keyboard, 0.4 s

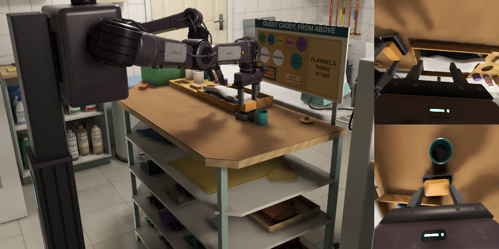R 221 457 1503, 0 100 0, -77 0 -64, 66. L 110 395 1627, 36 91 19, -47 0 88, 69. Base. Camera 528, -1 34 94, 100 4 0

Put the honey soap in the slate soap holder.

R> f27 x3 L> d1 f26
